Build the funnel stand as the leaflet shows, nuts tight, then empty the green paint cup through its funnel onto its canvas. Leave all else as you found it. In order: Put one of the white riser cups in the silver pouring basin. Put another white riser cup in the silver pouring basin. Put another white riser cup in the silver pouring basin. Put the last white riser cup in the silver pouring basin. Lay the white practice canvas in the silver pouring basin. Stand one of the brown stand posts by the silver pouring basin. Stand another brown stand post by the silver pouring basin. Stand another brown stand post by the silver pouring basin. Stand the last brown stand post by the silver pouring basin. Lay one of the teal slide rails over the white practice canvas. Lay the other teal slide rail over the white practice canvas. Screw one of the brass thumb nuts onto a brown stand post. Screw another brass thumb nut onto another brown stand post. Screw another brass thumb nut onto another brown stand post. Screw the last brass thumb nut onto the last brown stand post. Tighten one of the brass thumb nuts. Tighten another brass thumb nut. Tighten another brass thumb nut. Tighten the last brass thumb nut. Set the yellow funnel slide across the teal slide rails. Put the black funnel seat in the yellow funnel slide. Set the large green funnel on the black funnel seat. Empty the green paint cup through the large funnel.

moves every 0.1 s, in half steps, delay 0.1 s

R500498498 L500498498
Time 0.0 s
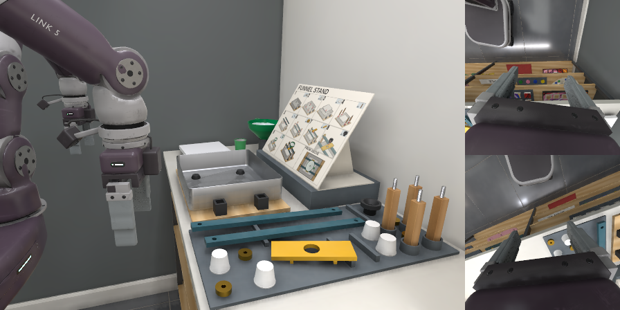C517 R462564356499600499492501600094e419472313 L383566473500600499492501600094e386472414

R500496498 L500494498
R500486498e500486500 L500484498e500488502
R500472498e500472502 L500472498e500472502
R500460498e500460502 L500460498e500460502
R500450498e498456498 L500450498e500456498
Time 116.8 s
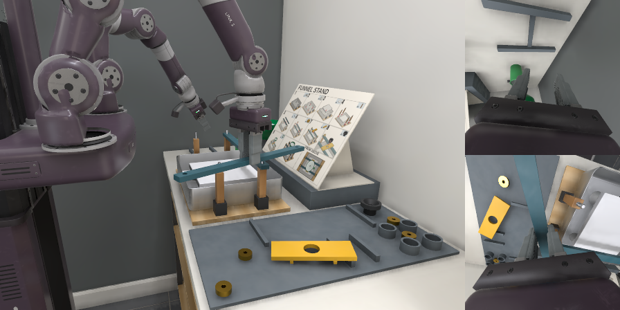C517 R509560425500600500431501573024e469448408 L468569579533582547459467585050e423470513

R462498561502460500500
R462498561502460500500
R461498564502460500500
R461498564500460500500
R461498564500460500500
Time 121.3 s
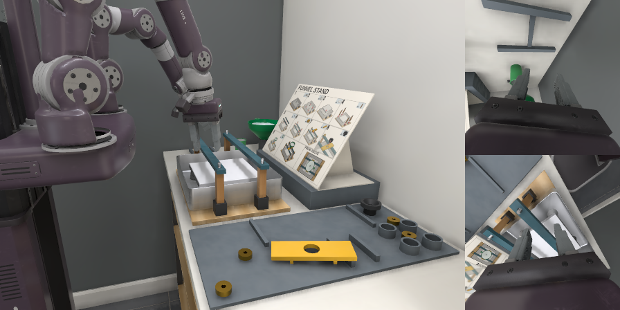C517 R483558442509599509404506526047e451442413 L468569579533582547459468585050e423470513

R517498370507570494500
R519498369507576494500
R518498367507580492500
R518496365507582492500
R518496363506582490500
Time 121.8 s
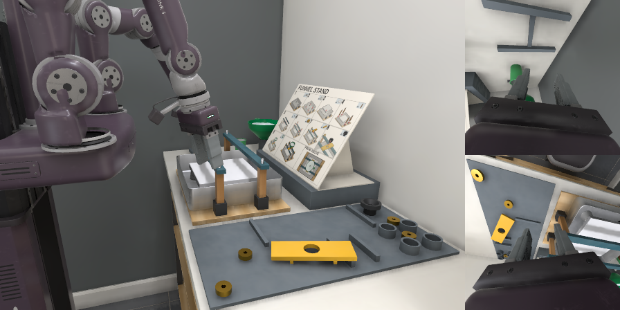C517 R487558409521598507441507581047e447438397 L468569579533582547459468585050e423470513

R519498361506584490500
R516506357506584490500
R516518357504580489500e533514452
R514544366504570489500
R510570385502558491500
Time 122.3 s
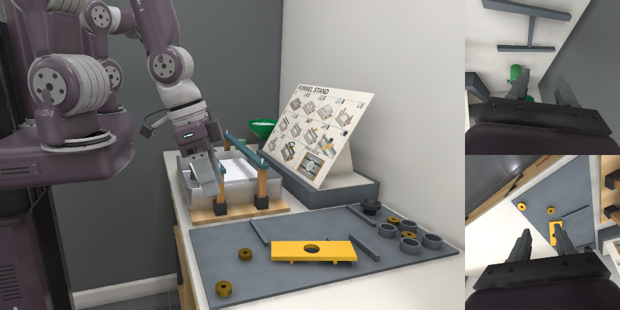C517 R492560377530595494511502599047e448439386 L468569579533582547459468585050e423470513

R505586419501540494500
R502588451499524496500
R499574478499512496500
R498552492
R497526497
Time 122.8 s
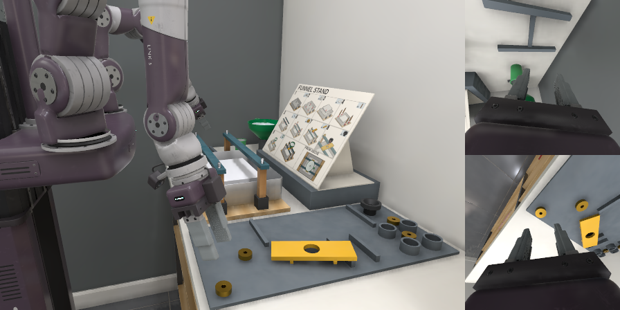C517 R493581362531594489536499593047e468455372 L469569579533582547459467585050e423470513

hold
hold
hold
R505524497
R511548496
R513560495
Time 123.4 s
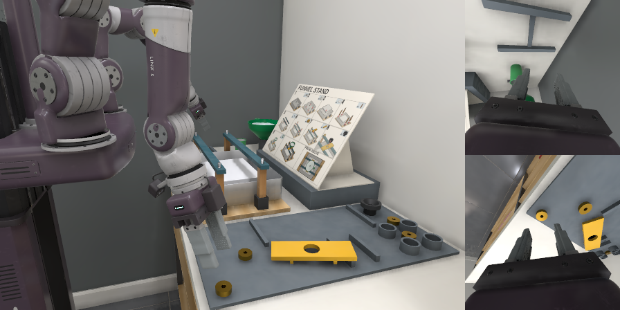C517 R493584362532594488537500593047e472460370 L468569579533582547459468585050e423470513

R513556493
R511548494500500500500
R507538496
R502522500
hold
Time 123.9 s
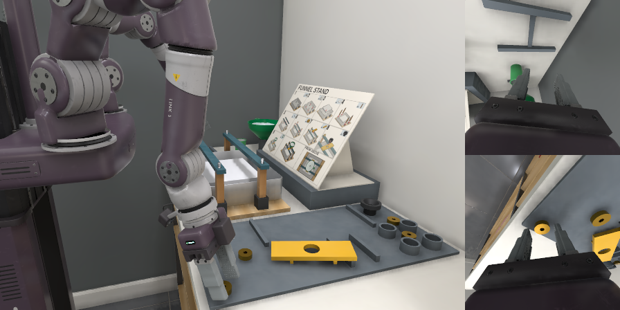C517 R497599361531594488537500593047e481474367 L468569579533582547459467585050e423470513

R500498498
R500498498500500500460
R500498498500500500460
R498498500500500500470
hold
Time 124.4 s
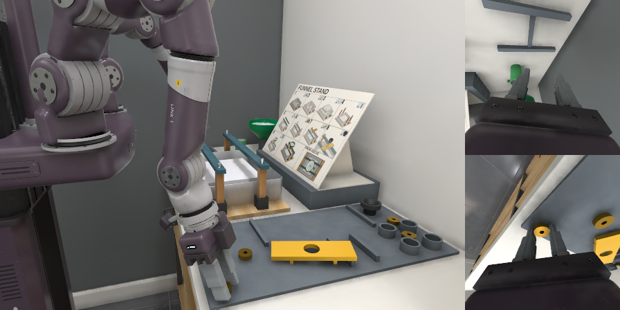C517 R497600361531594488537500593029e481475367 L468569579533582547459467585050e423470513

R498494500
R498472498
R498448498
R496440501
R498446500
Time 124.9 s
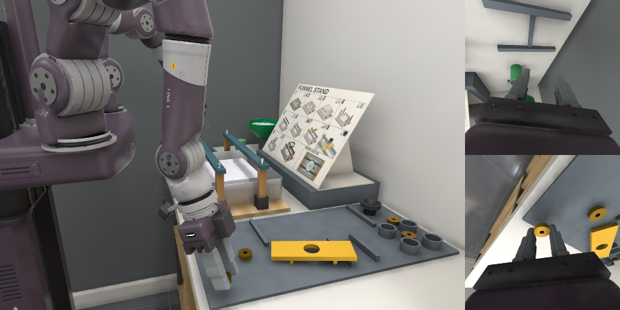C517 R497593361531594488537500593029e478470368 L469569579533582547459467585050e423470513

R498468500
hold
hold
hold
hold
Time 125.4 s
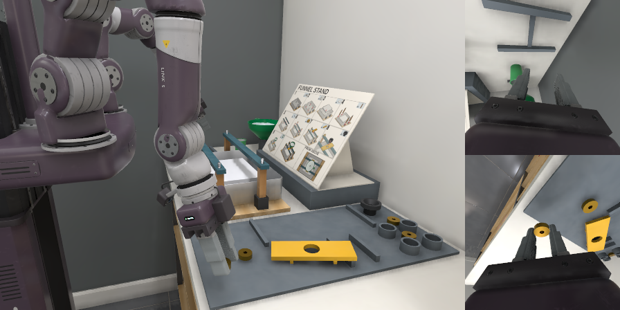C517 R497587361531594488537500593029e474463370 L468569579533582547459467585050e423470513

hold
R497476505500498500500
R497454515500494500500
R496444548500484500500
R494446579500472500500
R493452602500460500500
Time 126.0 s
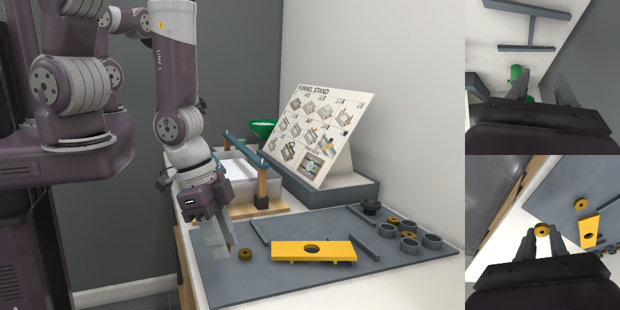C517 R497580365532594489532500595029e470456375 L468569579533582547459467585050e423470513

R494458614502454500500
R490462617502454502500
R490462615504454499500
R492462616503452495500
R493460618505452493500
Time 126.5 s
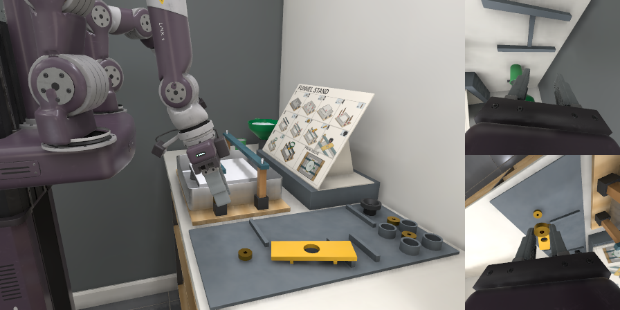C517 R495568393534594501494501600029e460446392 L468569579533582547459467585050e423470513

R491458621506452489500
R493458620508454488500
R490462617502458502500
R486466605495462513500
R487486572495474513500
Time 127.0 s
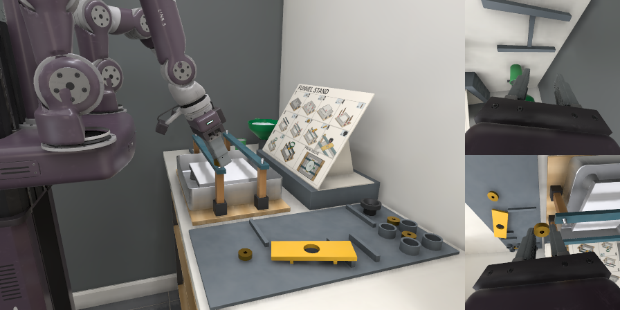C517 R494558424535592517454501589029e449441401 L468569579533582547459467585050e423470513

R491504543497486507500
R494508520
Re508496509
hold
hold
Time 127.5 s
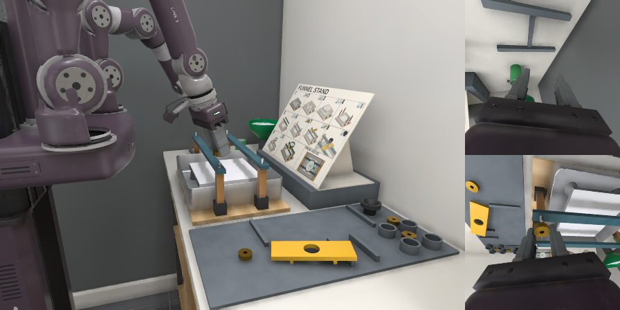C517 R492557434527594518443500582029e450441405 L468569579533582547459468585050e423470513

R502512500502500498500
R502524500
R502526500
R500520498
hold
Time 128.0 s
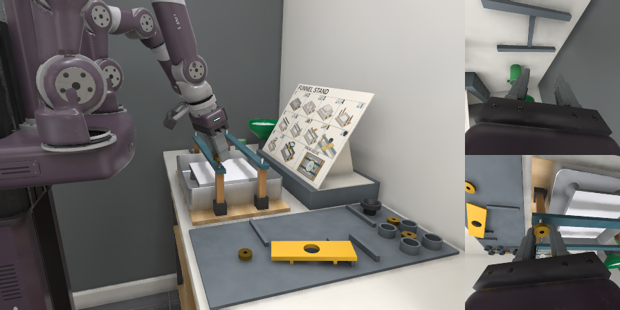C517 R493561434528594519443500582029e453443407 L468569579533582547459468585050e423470513

R497502497
hold
hold
R500502498
R500508498500500500515
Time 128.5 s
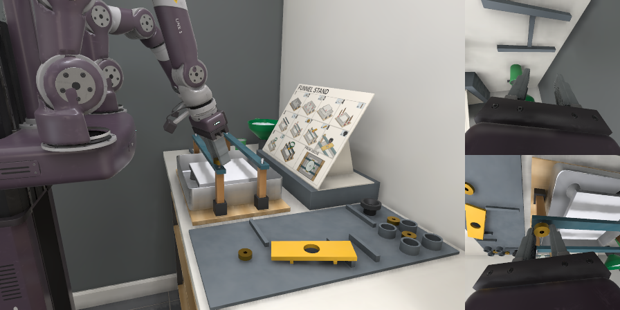C517 R493563434528594519443500582029e455444408 L468569579533582547459468585050e423470513

hold
hold
hold
R498494498
R498472498
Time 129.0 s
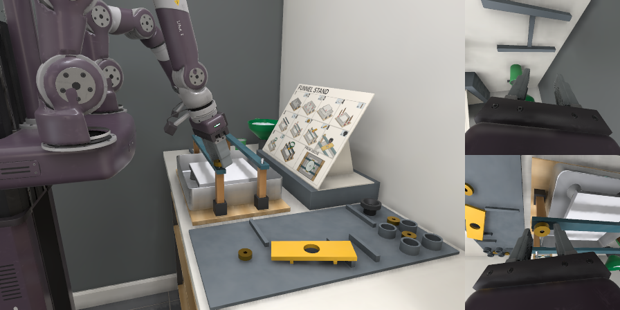C517 R493564434528594519443500582044e455445409 L468569579533582547459468585050e423470513

R501450494500502500500
R505438476498508502503
R511440455495516507500
R522462420493528514500
R530488391490540521500
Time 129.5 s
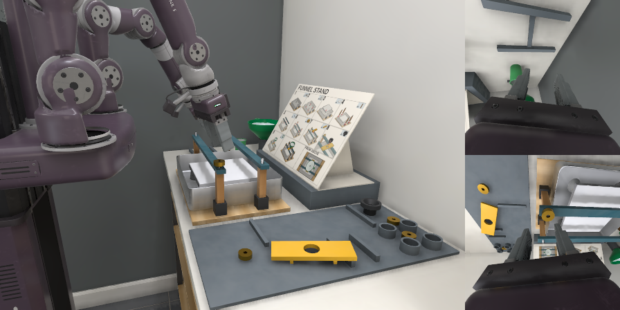C517 R494551428526595515450500587047e447438402 L468569579533582547459468585050e423470513

R535502378489546525500
R537508376491546524500
R532524381492544522500
R529542389492542522500
R524570411494534518500
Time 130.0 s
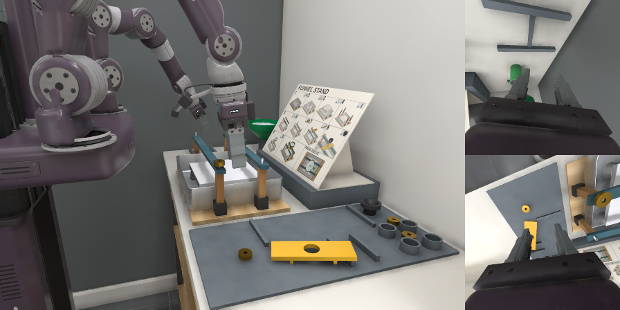C517 R503554398508600503488498599047e455439393 L468569579533582547459468585050e423470513

R518594433497524513500
R510606459497514507500
R504602481498506502500
R499580494
R497554497
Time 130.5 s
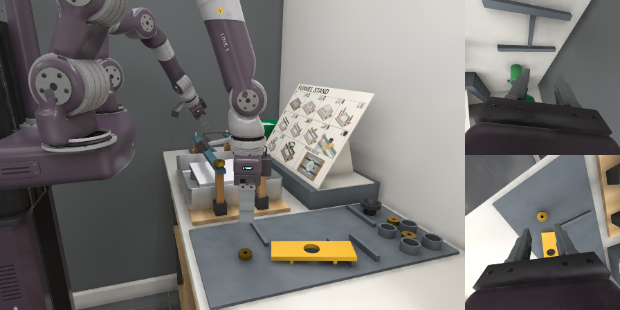C517 R506578386499600501503499600047e478454387 L469569579533582547459467585050e423470513

R498528498
hold
hold
hold
R498524498
R498550498
